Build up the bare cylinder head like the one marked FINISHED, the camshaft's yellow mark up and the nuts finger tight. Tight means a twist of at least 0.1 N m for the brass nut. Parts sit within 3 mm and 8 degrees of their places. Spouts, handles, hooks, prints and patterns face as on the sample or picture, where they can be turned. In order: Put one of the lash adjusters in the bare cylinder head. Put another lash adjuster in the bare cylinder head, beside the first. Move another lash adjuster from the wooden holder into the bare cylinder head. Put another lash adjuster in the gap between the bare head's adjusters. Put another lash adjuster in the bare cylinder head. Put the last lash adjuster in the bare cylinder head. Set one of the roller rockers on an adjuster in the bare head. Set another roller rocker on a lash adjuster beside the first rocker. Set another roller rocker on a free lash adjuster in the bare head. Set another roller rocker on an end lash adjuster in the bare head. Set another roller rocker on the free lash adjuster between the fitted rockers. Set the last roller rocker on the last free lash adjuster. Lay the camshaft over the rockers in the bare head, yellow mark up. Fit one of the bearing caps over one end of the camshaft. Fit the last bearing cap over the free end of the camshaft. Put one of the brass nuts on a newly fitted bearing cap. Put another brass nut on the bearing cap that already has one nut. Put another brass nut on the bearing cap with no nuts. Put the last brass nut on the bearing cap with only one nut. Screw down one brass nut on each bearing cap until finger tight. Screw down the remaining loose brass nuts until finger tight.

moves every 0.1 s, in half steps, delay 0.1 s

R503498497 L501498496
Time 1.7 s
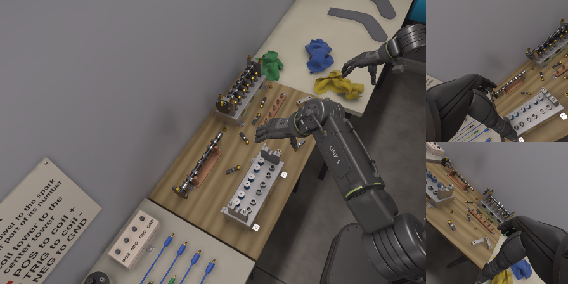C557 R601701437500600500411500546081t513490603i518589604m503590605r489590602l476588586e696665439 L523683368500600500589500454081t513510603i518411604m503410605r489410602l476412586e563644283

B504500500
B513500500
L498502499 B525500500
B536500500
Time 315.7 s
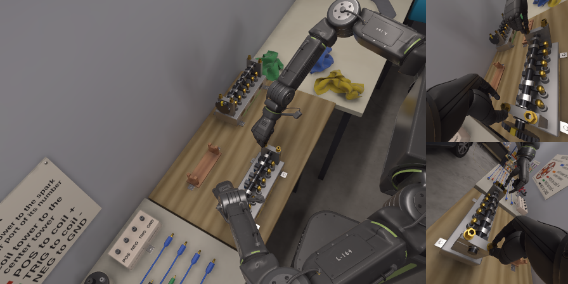C557 R520738401503600502431504428000t511530603i514548605m506537553r492536547l482535542e583653456 L486734347501600497533497406013t513479605i513443605m505464562r491466555l482467550e515656263

hold
R500498500502504501500e503504503
R500498500502504501500e505512504 Le497502500
Re507516508
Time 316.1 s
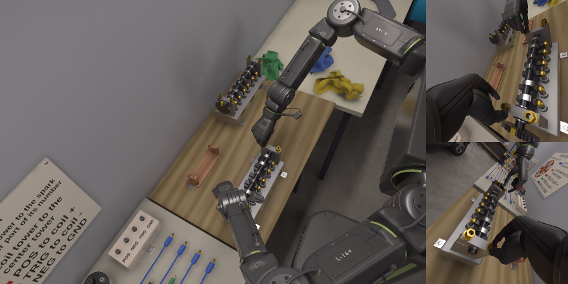C557 R519738401503600502429504429001t511530604i514548605m506537553r492536547l482535542e583653456 L486734347501600497533497406013t513479605i513443605m505464562r491466555l482467550e515656263

R500496500500504500500
R500496500500504500500
hold
R500498500500504500500
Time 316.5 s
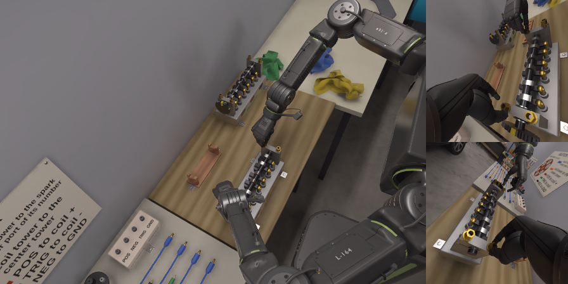C557 R519738401503600502428504431001t511530604i514548605m506537553r492536547l482535542e584655456 L486734347501600497533497406013t513479605i513443605m505464562r491466555l482467550e515655263

hold
hold
hold
R500496500502502501500
R500496500502504501500
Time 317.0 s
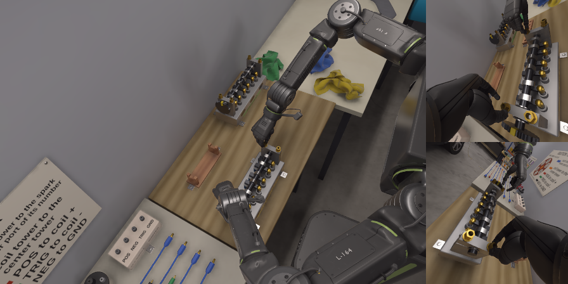C557 R519738401503600502427504431001t511530604i514548605m506537553r492536547l482535542e584655456 L486734347501600497533497406013t513479605i513443605m505464562r491466555l482467550e515655263

R500498500500506500500
hold
R502498501500504500500
R500496500502504501500
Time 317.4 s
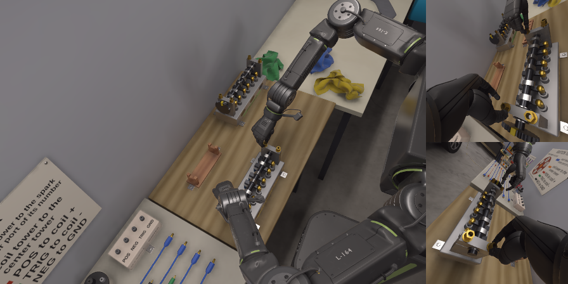C557 R519738401503600502426504433001t511530604i514548605m506537553r492536547l482535542e584655456 L486734347501600497533497406013t513479605i513443605m505464562r491466555l482467550e515655263

hold
R500498500500504500500
Rt514540473i510464474
R500498500500504500500
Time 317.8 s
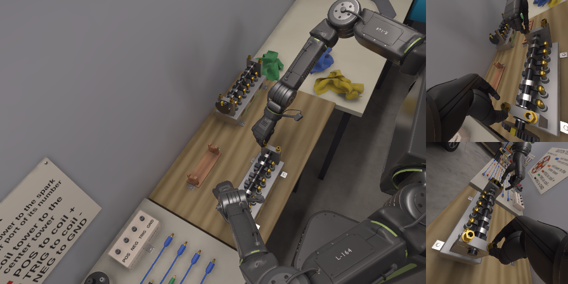C557 R519738401503600502425504434001t511530604i514548605m506537553r492536547l482535542e584655456 L486734347501600497533497406013t513479605i513443605m505464562r491466555l482467550e515655263

hold
hold
hold
hold
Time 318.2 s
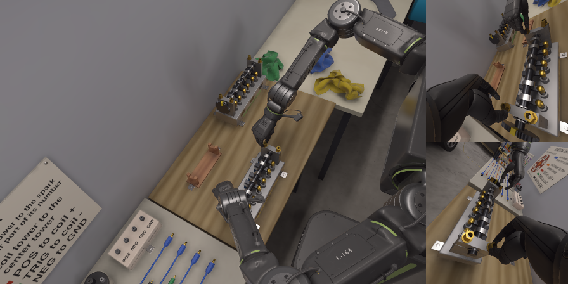C557 R519738401503600502424504435001t512529604i514548605m506537553r492536547l482535542e584655456 L486734347501600497533497406013t513479605i513443605m505464562r491466555l482467550e515655263

hold
R502496501500504500500
R502496501500506500500
hold
R500498500502506501500
R500498500502506501500
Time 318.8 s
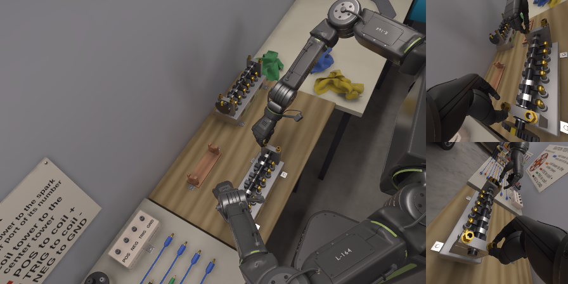C557 R519738401503600502423504437001t512529604i514548605m506537553r492536547l482535542e584655457 L486734347501600497533497406013t513479605i513443605m505464562r491466555l482467550e515655263

hold
R506498492498504499500t504538474i509465473
hold
R505494481500504500500t500535476i506476480
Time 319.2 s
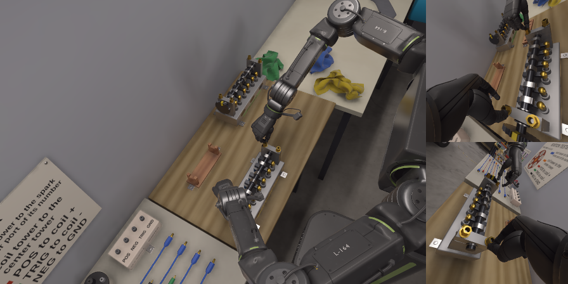C557 R519738404503600502421504439000t520536602i516535599m506537553r492536547l482535542e585655457 L486734348501600496532496406013t513479605i513443605m505464562r491466555l482467550e515655263

Rt500533477
hold
Rt499535476
R495500493500502500500t490496503i497514507m499499510r500498509l501498508
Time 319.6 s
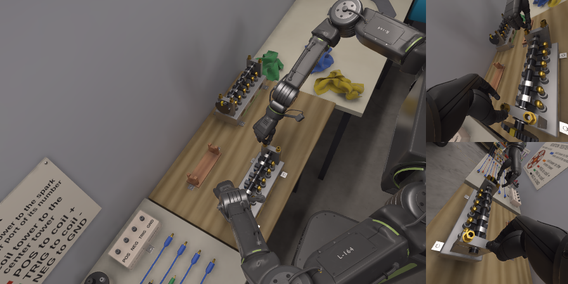C557 R520738402503600502420504440000t523535602i517530598m506537553r492536547l482535542e585655457 L487734347501600497533497406013t513479605i513443605m505464562r491466555l482467550e515655263

Ri497512507
hold
Rt489504499i498507504m500501502r500500502l500500502
Rt492522489i502492494m500500498r500500498l500500498
